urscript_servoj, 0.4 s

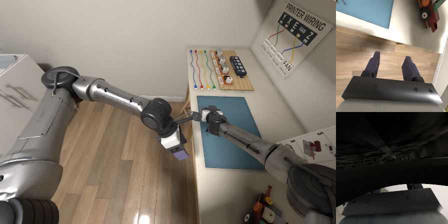R joints 86 2 -120 66 19 -27 -84, 703 91 28, 74 44 -50, -51 86 0, 55. L joints 88 51 -92 132 91 -53 28, 384 87 150, 2 -58 -82, -79 -51 34, 55. Torso joints 416. Base. Head 34 54. Camera 221 40 596, 49 33 -81, 55 -83 0
servoj([1.4968, 0.0432, -2.0959, 1.1490, 0.3305, -0.4759, -1.4626]) # right
rq_move(105) # right
servoj([1.5329, 0.8854, -1.6024, 2.3058, 1.5952, -0.9293, 0.4885]) # left
rq_move(105) # left
set_torso([0.416])
set_base([0.000, 0.000, 0.0000])
set_head([0.5869, 0.9412])

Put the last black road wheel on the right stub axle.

servoj([1.4938, 0.0446, -2.0924, 1.1492, 0.3223, -0.4772, -1.4599]) # right
rq_move(214) # right
set_base([0.000, 0.000, -0.0006])
